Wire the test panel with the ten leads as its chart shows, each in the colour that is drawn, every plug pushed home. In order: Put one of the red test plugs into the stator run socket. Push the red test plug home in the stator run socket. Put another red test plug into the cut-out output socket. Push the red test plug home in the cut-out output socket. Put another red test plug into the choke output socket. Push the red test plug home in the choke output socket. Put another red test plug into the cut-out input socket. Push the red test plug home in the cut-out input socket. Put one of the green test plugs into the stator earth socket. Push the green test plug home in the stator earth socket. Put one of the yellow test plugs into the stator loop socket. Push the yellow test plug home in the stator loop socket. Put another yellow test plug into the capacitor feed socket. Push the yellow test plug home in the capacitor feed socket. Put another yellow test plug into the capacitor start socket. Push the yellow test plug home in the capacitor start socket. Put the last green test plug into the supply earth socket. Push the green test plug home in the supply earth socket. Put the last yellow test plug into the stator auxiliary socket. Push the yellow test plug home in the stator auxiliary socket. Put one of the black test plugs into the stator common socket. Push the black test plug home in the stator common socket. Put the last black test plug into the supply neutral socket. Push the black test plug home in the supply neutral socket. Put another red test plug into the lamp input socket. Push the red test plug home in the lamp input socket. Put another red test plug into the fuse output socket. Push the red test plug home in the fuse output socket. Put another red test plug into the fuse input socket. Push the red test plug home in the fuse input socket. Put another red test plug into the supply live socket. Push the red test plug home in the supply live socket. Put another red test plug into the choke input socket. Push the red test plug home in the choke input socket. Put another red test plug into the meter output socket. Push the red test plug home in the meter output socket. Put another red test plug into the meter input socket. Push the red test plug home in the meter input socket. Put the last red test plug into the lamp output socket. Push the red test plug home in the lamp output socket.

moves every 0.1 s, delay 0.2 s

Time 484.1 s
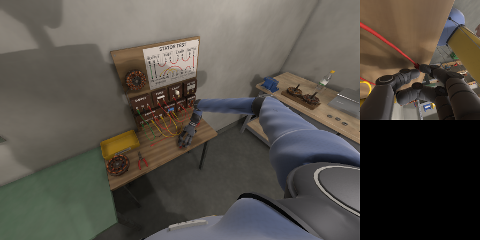C546 R502724397454571446551472419000t500488674i515507672m485475620e603603372 E480545

R500487498500502500500
R501474499500504500500
R505466504500510500500
R508466510500515500500
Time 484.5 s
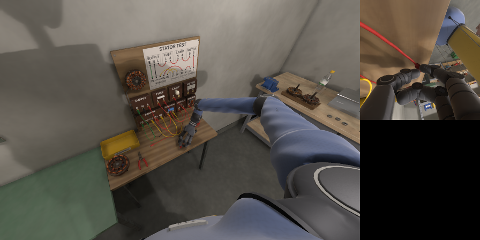C546 R502720397452571448549472417000t500489674i515508672m485475620e608602370 E480545

R514470516500518500500
R515474521499519500500
R517479523499519500500
R517480524499519500500
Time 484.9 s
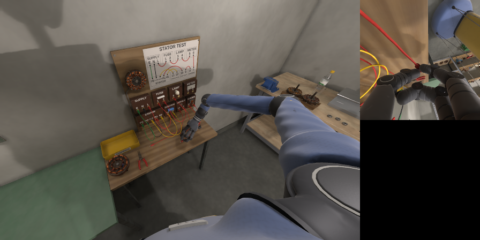C546 R507707405442571460527471408000t500489674i515508672m485475620e623598363 E480545

R518480524499520499500e528492483
R517479523500520499500
R517479524500519500500
R517480523500519500500
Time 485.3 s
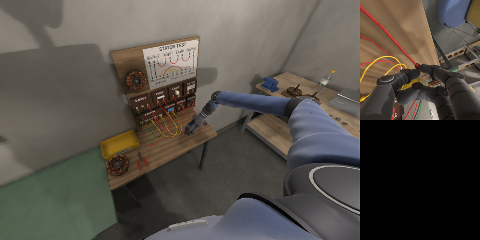C546 R514700416434572477500470405000t500489674i515508672m485475620e636595355 E480545

R516480524500520500500
R516479524500520500500
R516480523499519500500
R516480523499519500500
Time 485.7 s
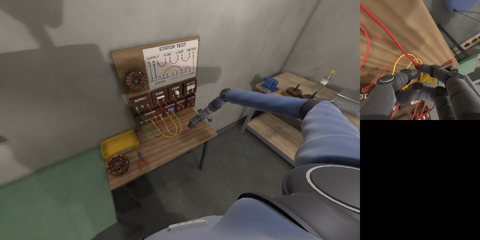C546 R521692427431572496474469409000t500489674i515508672m485475620e645592348 E480545

R516480523500520500500
R516480523500520500500
R516479524500519500500
R515479524500519500500
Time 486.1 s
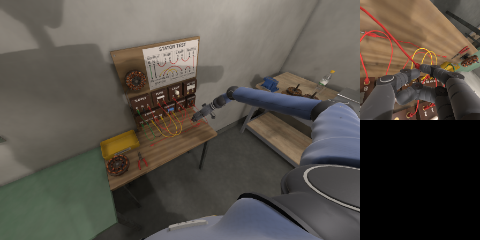C546 R527685436432572512452468418000t500489674i515508672m485475620e650590344 E480545

R516480523500520500500
R516480523500520500500
R515479523500519500500
R515479524499519500500
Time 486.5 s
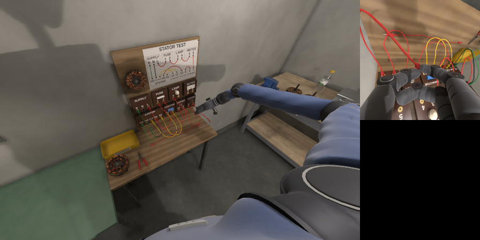C546 R535677448438573530431467435000t500489674i515508672m485475620e654588340 E480545

R514480526499519500500e500495502
R510481528500519500500e496497506
R505482532500519500500
R499485534500519500500
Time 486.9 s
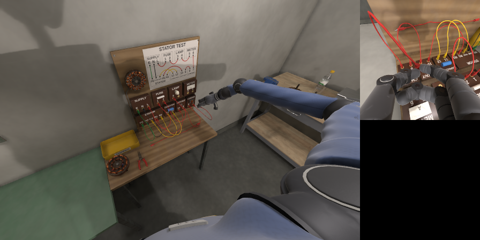C546 R541668461449573546415466460000t500489674i515508672m485475620e655585340 E480545

R492489535500516500500
R486492534500513500500
R484495529500510499500
R485498523500507499500
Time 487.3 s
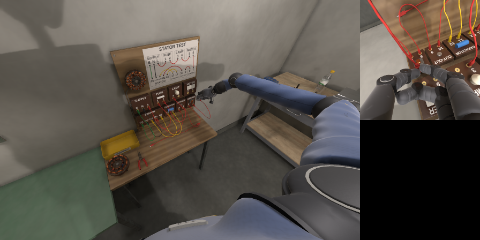C546 R541664475459573555409465479000t500489674i515508672m485475620e650587345 E480545

R488498515500505500500
R492497509
hold
R498498500501501499500
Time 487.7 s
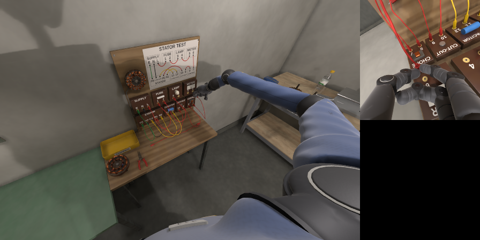C546 R536664484465573558407465488000t500489674i515508672m485475620e641591352 E480545

hold
hold
hold
R499495506500499500500
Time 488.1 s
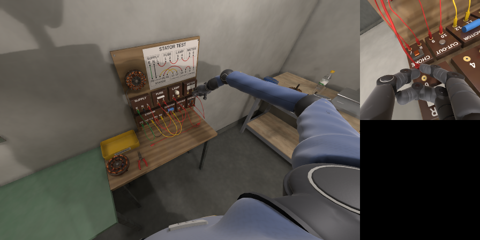C546 R535664485466573559407466489000t500489674i515508672m485475620e639591354 E480545

R498491513
R496491514499499500500
R495494511e488498510
R497496506e492498507
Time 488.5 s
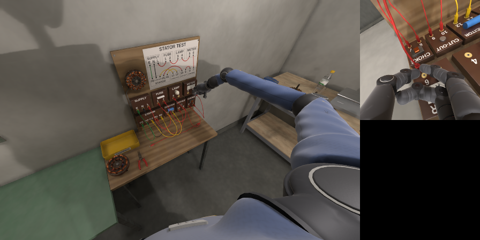C546 R534662489465574558407465488000t500489674i515508672m485475620e636591356 E480545

hold
hold
hold
hold
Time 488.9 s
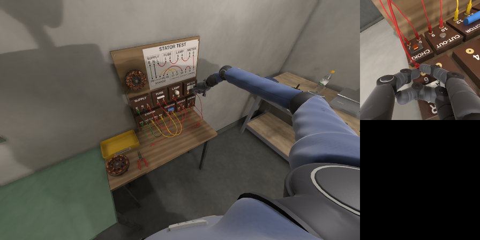C546 R534661491465574558407465488000t500489674i515508672m485475620e635590358 E480545

hold
hold
R498498499
R497498501501500500500
R496498503
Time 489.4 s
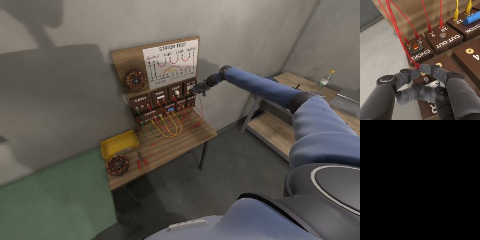C546 R534661491465574558407466488000t500489674i515508672m485475620e635590358 E480545

R495498504
R495497505
R496497504
R496497504
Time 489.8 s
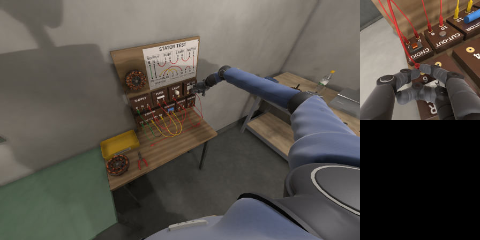C546 R533661493465574558407466488000t500489674i515508672m485475620e633591359 E480545

hold
hold
R498497500501501500500
hold
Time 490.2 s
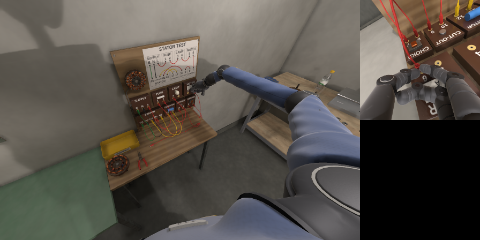C546 R532661494465574558407466488000t500489674i515508672m485475620e631591360 E480545

hold
hold
Rt500487500i500507502
Rt500488499i500516506
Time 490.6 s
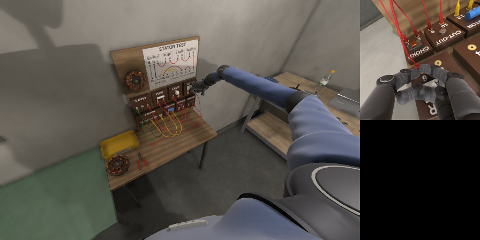C546 R532661494466574558407466488000t500489674i515508672m485475620e631591360 E480545

Rt500488499
Rt500488499i500507505
Rt500493498i500497502
Rt500498498i500494501
